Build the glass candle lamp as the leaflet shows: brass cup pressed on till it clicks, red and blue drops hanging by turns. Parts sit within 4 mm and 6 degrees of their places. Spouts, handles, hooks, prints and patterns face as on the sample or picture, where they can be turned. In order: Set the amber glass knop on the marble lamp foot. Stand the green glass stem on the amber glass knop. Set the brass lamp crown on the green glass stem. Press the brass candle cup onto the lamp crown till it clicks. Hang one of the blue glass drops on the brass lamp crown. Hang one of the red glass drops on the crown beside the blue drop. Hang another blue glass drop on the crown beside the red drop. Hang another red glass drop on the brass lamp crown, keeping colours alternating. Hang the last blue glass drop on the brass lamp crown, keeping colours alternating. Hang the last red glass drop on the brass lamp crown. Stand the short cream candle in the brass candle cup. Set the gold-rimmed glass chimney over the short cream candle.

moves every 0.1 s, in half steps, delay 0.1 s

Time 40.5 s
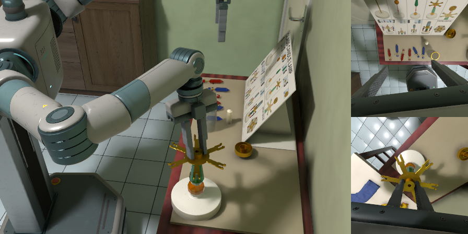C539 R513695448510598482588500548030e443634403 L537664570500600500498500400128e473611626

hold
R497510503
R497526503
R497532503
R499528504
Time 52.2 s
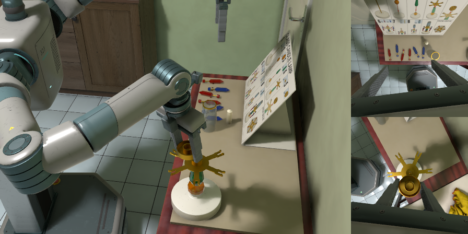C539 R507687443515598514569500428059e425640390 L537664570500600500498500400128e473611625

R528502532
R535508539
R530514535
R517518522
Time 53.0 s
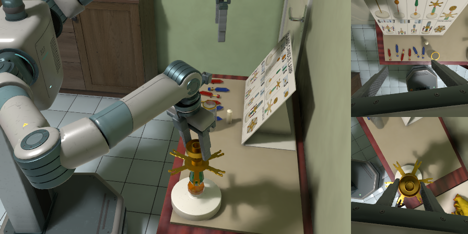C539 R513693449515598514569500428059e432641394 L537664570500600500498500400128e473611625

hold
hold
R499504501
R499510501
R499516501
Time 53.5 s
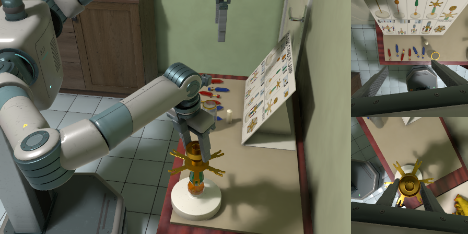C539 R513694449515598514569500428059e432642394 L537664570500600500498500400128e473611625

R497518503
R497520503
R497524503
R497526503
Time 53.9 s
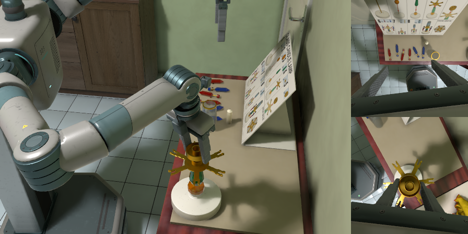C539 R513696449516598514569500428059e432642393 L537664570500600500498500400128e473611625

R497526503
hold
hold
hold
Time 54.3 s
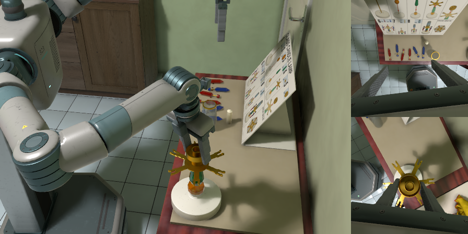C539 R513696449516598514569499428059e432643393 L537664570500600500498500400128e474611625

R497518503
R497508503
R496500502
R496492502
hold
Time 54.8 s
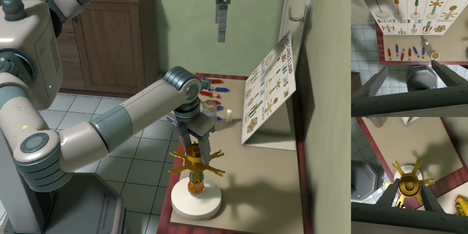C539 R513696449515598515569500428059e432643393 L537664570500600500498500400128e473611625

hold
R497490503
hold
hold
R497492503500500500516
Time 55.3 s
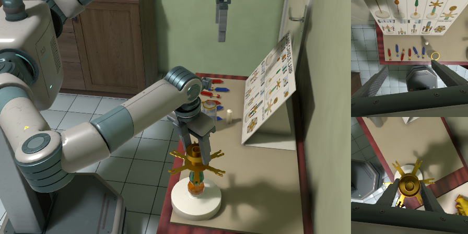C539 R513696449515598515569500428059e432643393 L537664570500600500498500400128e473611626

hold
hold
hold
hold
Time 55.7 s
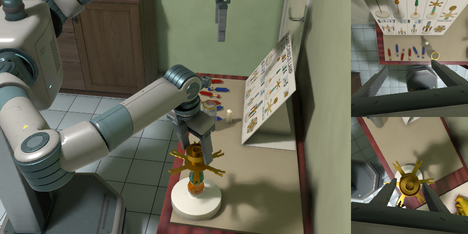C539 R513695449515598515569500428075e432642393 L537664570500600500498500400128e473611626

hold
hold
hold
R490478496e497488500 L508514497500502500460
R483458489e487480496 L522532488499504501460
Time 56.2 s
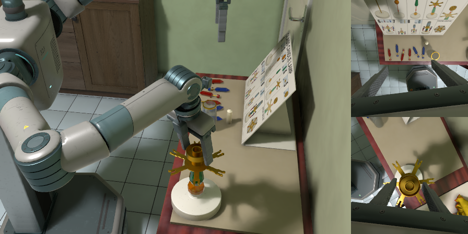C539 R513695449515598515569501428075e432642393 L537664570500600500498500400127e474611625

R470438479 L538560478497504503460
R457436470 L550580468497506503460
R433446458 L554604461497506503460
R407466447 L551620452497508503478e537582424
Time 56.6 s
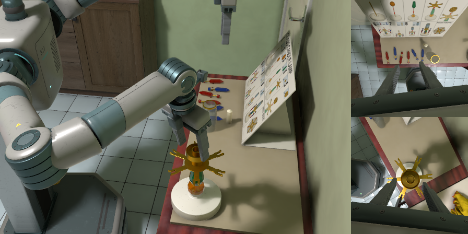C539 R508686445515598515569500428075e426639390 L544674566498600499495499400034e479620617

R384490439 L536634448496508502500e537584433
R371504435 L519638446496510502500e529584447
R367514433 L493640446496510502500e522582471
R367516433 L471640447496508502500e517576491
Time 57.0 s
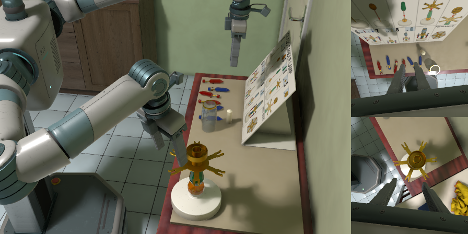C539 R490685434515598515569500428075e407644382 L550696557495600497490497401026e484633609

R369516435 L449636449496508502500e514570505
R370516436 L437630453496508502500e512562511
R381512442 L438618460496508502500
R396508447 L444604469496506504500
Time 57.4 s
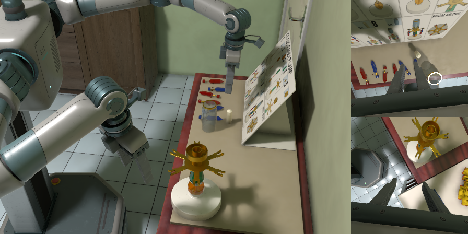C539 R469688423515598515569500428075e385653377 L543719549494600496485495401026e485643611

R420502459 L460584478497506503500
R440498470 L476564488497504503500
R463496484 L487538493
hold
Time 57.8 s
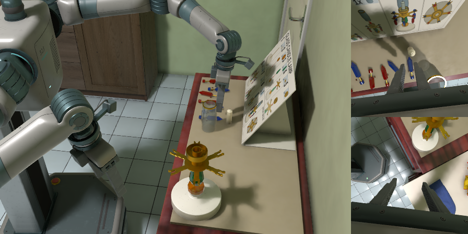C539 R456688416515598515569500428075e374657377 L537733545492600495482494402026e486650611

L497504500
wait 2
R499498501
L497498503
L497502503
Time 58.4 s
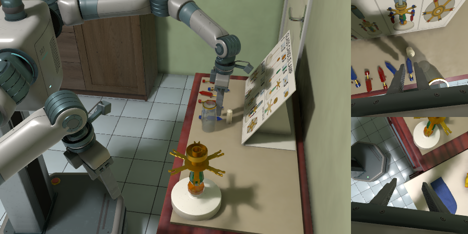C539 R455688416515598515569501428075e373658377 L536734545492600494482493402026e486651611

L497518503
L497536503500498500500
L496546502e501526490
L496542502
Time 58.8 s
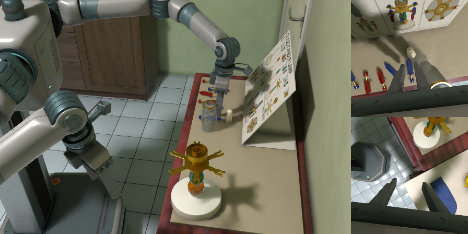C539 R455688416515598515569500428075e373658377 L536739545492600495483493402026e486653611

L497526500
hold
hold
hold
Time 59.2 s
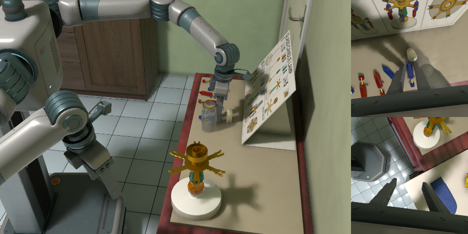C539 R455688416515598515569501428075e373658377 L536742545492600495483493402026e486655610

hold
hold
L497498503
L496496504
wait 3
L497498503500500500496
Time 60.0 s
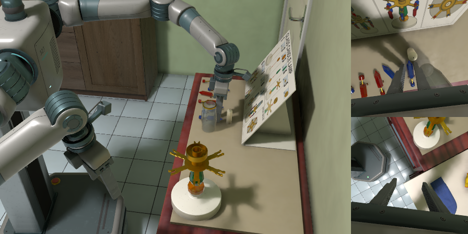C539 R455688416515598515569501428075e373658377 L536742545492600494483493402026e486655611

hold
L497498503499500499496
hold
L499498501500500500496
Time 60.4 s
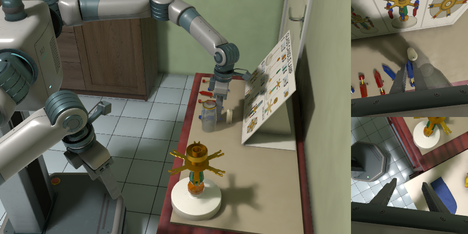C539 R455688415515598515569501428075e373658377 L536742545492600494483493402018e486655612

hold
L497498500500500500496
hold
hold
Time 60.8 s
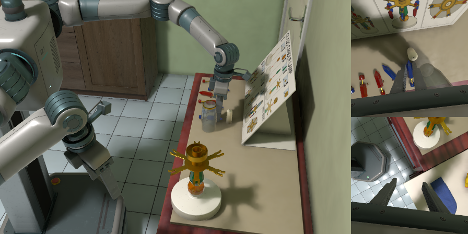C539 R455688415515598515569501428075e373658377 L536742545492600494483493402017e486655611

hold
L497476503
L499454501
L501442501494512494500
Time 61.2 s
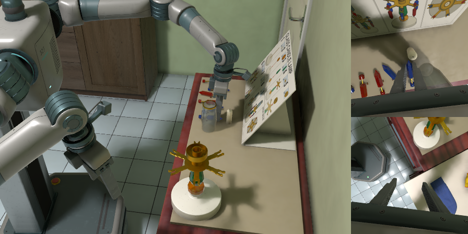C539 R455688416515598515569501428075e373658377 L536740545492600494483493402017e486653612

L504444498490526490500
L510444496483544483500e494474538
L517440491480554478500
L521436487480562472500
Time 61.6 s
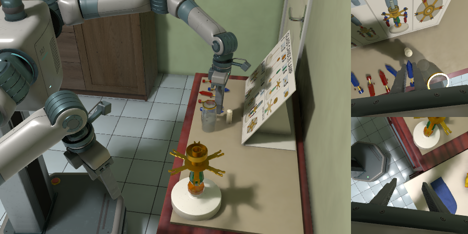C539 R455688416515598515569501428075e373658377 L538730544498599488463488408017e485648618

L524434481481564471500
L528434477481564468500
L529434473484564465500
L530438468485562464500e495492520
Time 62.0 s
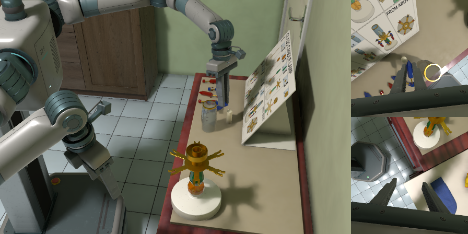C539 R455688415515598515569501428075e373658377 L542720540509597476431489429017e484646624

L530440463488562461500e496492513
L529442456489560459500e499494504
L529446450491560458500e499498501
L526450444492558456500
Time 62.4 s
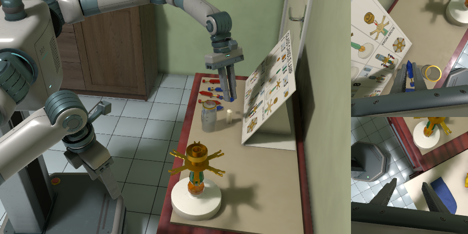C539 R455688415515598515569501428075e373658377 L547711533520592465409503458017e483645626

L523456439493558452500
L518462435495556451500
L517464430496556449500
L514468428500554448500
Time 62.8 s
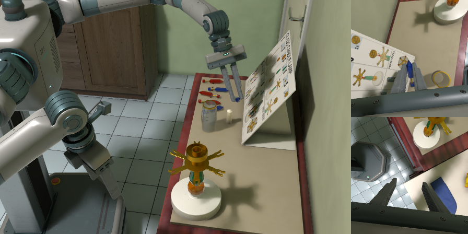C539 R455688416515598515569501428075e373658377 L551705522530584454405528488017e484646625

L513472426502552446500
L510478423503550445500e505512474
L507482423504548443500e506514470
L505484422506546442500e505510469
